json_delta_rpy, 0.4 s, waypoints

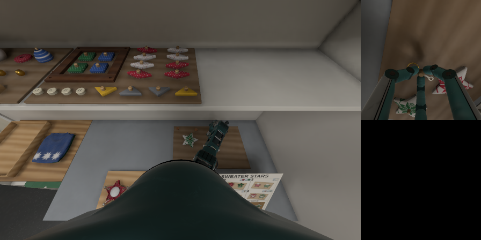R 532 -243 44, 0 0 -100, -99 12 0, 13, tips 0 -14 152, 13 7 152, -13 8 152. Base. Camera 101 0 877, 56 0 -83, 1 -100 0

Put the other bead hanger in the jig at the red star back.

{"arm": {"position": {"x": 9.6, "y": 15.3, "z": 5.3}, "rotation": {"roll": -3.4, "pitch": 1.6, "yaw": 7.6}, "grip": 0.00, "thumb": {"thumb_x": 0.0, "thumb_y": 5.5, "thumb_z": -3.0}, "index": {"index_x": -7.4, "index_y": -4.0, "index_z": -3.4}, "middle": {"middle_x": 6.5, "middle_y": -4.0, "middle_z": -3.5}}, "base": {"forward": -0.1, "left": 0.0, "turn_left": 0.0}}
